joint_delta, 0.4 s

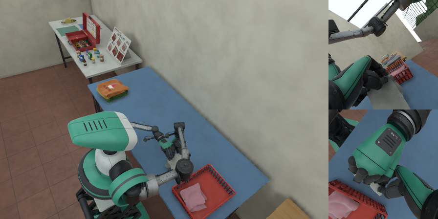R joints 92 13 -91 75 83 -95 -29, 498 -52 150, 1 -72 -70, -1 70 -72, 1, tips 17 36 125, 22 52 126, 9 52 126, -13 47 122, -28 49 109. L joints 42 41 -55 104 126 -43 -77, 409 -51 150, -1 -70 -71, 1 71 -70, 0, tips 15 -38 124, 21 -53 126, 4 -51 127, -13 -48 122, -27 -49 109. Torso joints 261. Base. Camera -141 -636 1395, 44 56 -70, 83 -56 7

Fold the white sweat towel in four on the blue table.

R502505467525493488519499t504542477i497474487m497488493r500500500l500500500 L454476512495514510453500t505461479i497525488m502516491r501506497l500500500 B500500500
